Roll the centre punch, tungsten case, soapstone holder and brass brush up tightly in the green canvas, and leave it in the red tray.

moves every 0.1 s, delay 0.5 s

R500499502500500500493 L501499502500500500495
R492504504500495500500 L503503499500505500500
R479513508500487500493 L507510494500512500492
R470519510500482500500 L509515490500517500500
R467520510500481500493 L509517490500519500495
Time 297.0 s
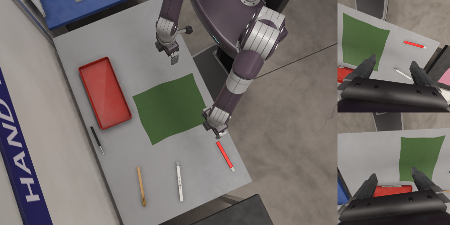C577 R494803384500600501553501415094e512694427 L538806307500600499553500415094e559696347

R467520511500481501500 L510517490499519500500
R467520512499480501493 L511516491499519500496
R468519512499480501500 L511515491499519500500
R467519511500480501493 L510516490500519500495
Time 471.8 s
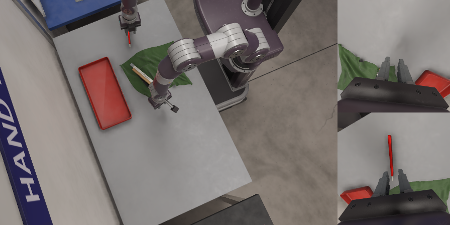C577 R447850432490599497596511526027e467724438 L484849340500600500421500439024e509727349

R496499467503493495500 L485507516500490500500
R495499462503492495500 L481509521500488501500
R496501459501492496500 L480510525500486501500
R496503460500493498500 L485508520500489500500
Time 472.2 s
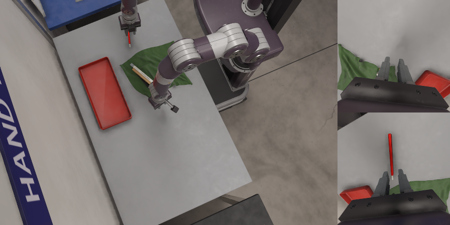C577 R447850431490599497596511527027e467724438 L484849340500600500421500439024e509727349

R496505462499494499500 L492503510
R495506463499494500500
R495506464499494500500
R496507464499494500500
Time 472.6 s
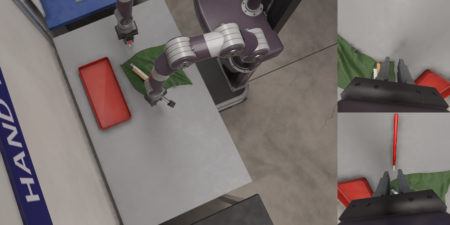C577 R445850418497600500593503536024e469727429 L478852346500600500429500429024e505731354

R496507465499495500500
R497505474500496501500
R499502488
hold
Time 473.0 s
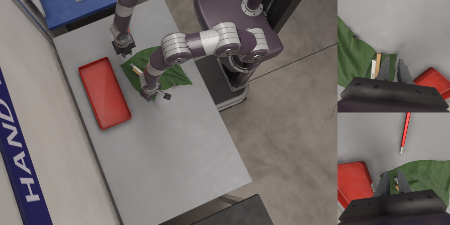C577 R443852402500600500589500545024e471733420 L474854351500600500437500423024e502734358

R501499501499500500500
hold
hold
R500500502 L500501501500499500500
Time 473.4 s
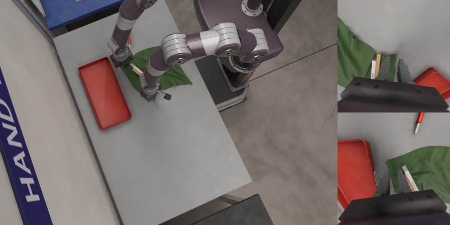C577 R441855388500600500586500551024e473741413 L474854351500600500437500423024e502734357

R496506507 L496507501
R492513512 L492513502500498500500
R493515510 L493515502
R498514504 L497514502
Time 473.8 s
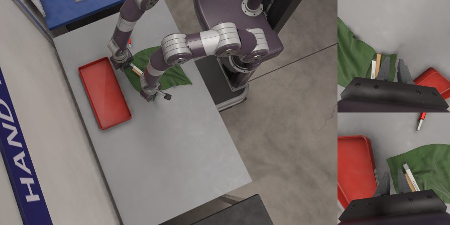C577 R441855388499600500586501552024e474741413 L474854351500600500437500423024e502734357

R500511501 L500511501
R502508500 L501508500
R501504500 L501504500
hold
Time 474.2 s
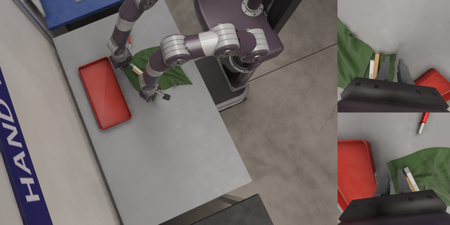C577 R439858390500600500586501552024e472743414 L472857351500600500438500422024e501737358

hold
hold
R501500501 L501501501
R501502501 L501502501
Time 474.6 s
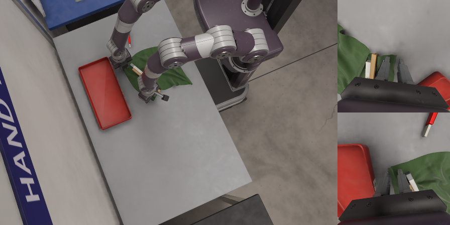C577 R438863391500600500586500552024e471748414 L471862351500600500438500421024e499742358

R501503500 L501503500
R501503500 L501503500
hold
R501501501 L501502500
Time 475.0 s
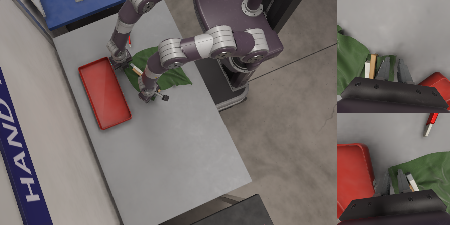C577 R438864391500600500586501552024e471748414 L471863351500600500438500421024e499742358

hold
hold
R500501500500500500490 L501502500500500500476
R500501500500500500490
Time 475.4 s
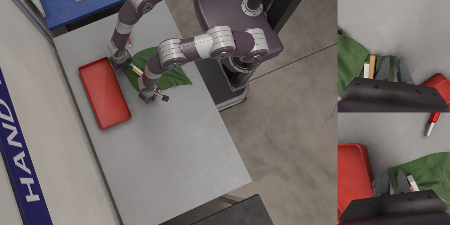C577 R438865391500600500586501552024e471750414 L471864351500600500438500421024e499743357

R500501500500500500493
R500501500499500500493
hold
R500501500500500501495
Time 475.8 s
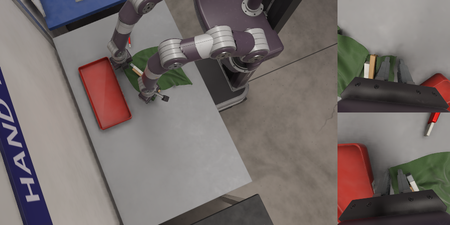C577 R438865391500600500586501552024e471750414 L471864351500600500438500421024e499743357

hold
hold
hold
hold
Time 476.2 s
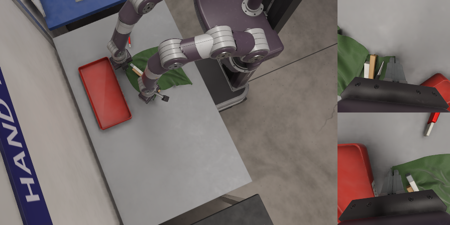C577 R438865391500600499586500552005e470750414 L471864351500600500438500421002e499744357

R500497500499501500500 L499498499500502501500
R499494500499502500500 L496494497500504501500
R498493501500503500500 L491493494500508500500
R499495502500504500500 L487494492500512500500
R499496501500504500500 L485497490500514500500
R498498501500504500500 L484498490499514500500
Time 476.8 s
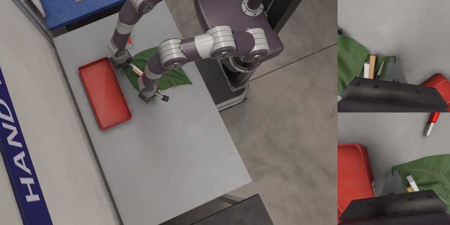C577 R438865391499600500586501552002e471750414 L471864351500600500438500421002e499744357

R497499501500504500500 L484499491499514501500
R497500502500504500500 L485500492500513501500
R498500502500503500500 L485500493500512501500
R498500502500502500500 L485500493500512501500
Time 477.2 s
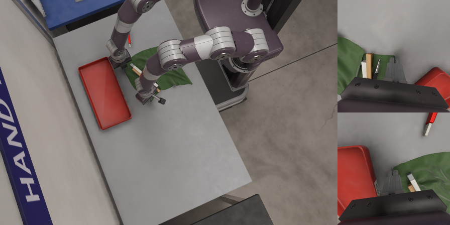C577 R438863391499600499588501548002e470748415 L467862349500600501430500429002e499743356

R498500502500503500500 L484500493500512501500
R498500502 L486500493500511500500
L491500496499507500500
R500499501500501501500
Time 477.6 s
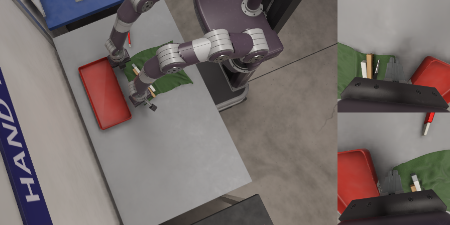C577 R436863391500600499590501544002e470749415 L462862345500600500419500442002e498746354

L500499500500501501500
R501499501500500500500
hold
hold
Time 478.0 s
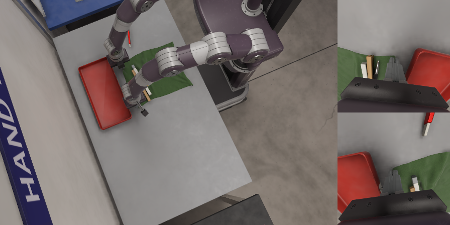C577 R435863392500600499592500540002e469749416 L454862342500600501409500459002e497751353

hold
R500499500500500500514 L501499501500500500514
hold
hold
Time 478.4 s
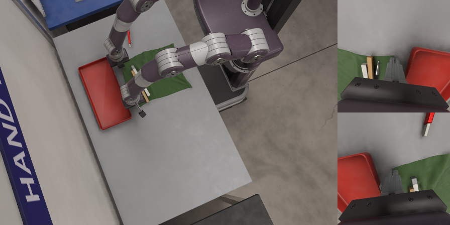C577 R435863392499600499592501539002e469749416 L453862342500600500408500461002e497752353

R501499501
R501498501 L501498500
R502488505500501500500 L502490501
R504477510500502500513 L504480504500500500512
